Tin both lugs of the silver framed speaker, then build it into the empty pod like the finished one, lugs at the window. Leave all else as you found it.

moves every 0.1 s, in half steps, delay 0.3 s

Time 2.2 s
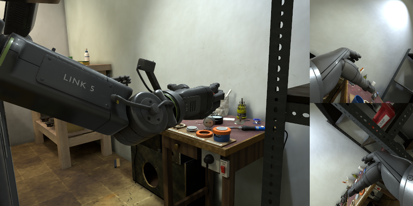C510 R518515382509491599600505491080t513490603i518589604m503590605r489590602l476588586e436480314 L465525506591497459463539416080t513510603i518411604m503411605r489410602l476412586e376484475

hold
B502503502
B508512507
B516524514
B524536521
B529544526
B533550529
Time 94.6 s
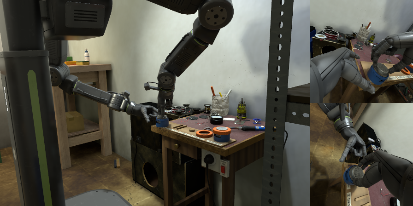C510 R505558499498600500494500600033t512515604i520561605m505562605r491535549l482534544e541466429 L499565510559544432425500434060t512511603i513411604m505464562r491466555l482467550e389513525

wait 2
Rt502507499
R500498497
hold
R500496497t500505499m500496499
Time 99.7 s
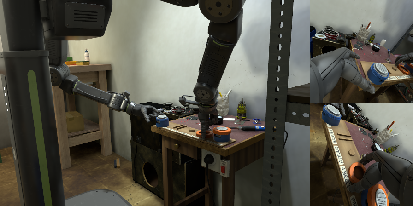C510 R541566462500600499527501596068t513499604i520579605m506580605r492534556l482533550e536466391 L499565510559544432425500434060t512511603i513411604m505464562r491466555l482467550e389513525

Rt500505500i500495500m500495500
Rt500501500i500495500m500495500
Rt500504500i500499500m500499500
Rt500512500i499496500m500496499r500500498l500500498
Rt501520499i499493500m500494499
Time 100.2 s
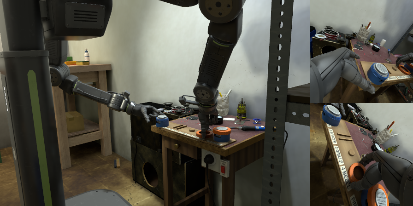C510 R541566462500600499527501596056t513505604i520573605m505574605r492534556l482533550e536466391 L499565510559544432425500434060t512511603i513411604m505464562r491466555l482467550e389513525

Rt501520499i499491500m500492499r500500497l501500498
Rt501520498i499490500m500490499l501501498
Rt501519498r500500498
Rr500500498l500500498
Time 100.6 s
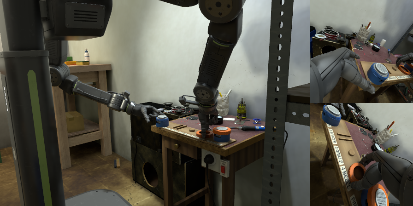C510 R541566462500600499527501596053t513507605i520573605m505573605r492534554l482533548e536466391 L499565510559544432425500434060t512511603i513411604m505464562r491466555l482467550e389513525

Rr500500498l500500498
hold
Rr500500498l500500498
R500492500
R498486501502498499500
R494480505502490499500r500501498l500501499
R486476512500476500500
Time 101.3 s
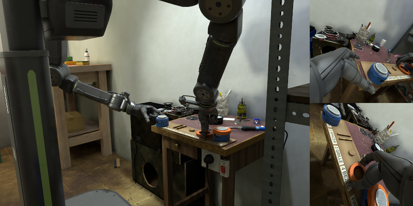C510 R541566462500600499527501596053t513507605i520572606m505573605r492534550l482534545e536466391 L499565510559544432425500434060t512511603i513411604m505464562r491466555l482467550e389513525

R473474527500454500500
R459474538500430500500
R450476549500410500500
R444476554498396501500
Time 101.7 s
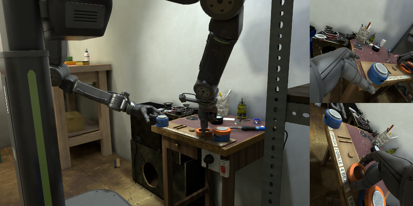C510 R540564463500600500522500598053t513507605i520572606m505573605r492535548l482534543e537464391 L499565510559544432425500434060t512511603i513411604m505464562r491466555l482467550e389513525

R441476557498388501500r500501499e525452641
R440476558498384501500
R438476560499384498500e498476635
R437478561499384498500e489494621
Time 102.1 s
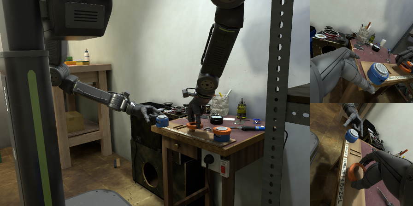C510 R533560470500600500475500597053t513507605i520572606m505573605r492535548l482535543e543455406 L499565510559544433425500434060t512511603i513411604m505464562r491466555l482467550e389513525

R438480560500384500500e482514607 Le500502497
R440482558498384501500e474532592
R443486556498384501500e468546582
R446492550499386498500e461558582
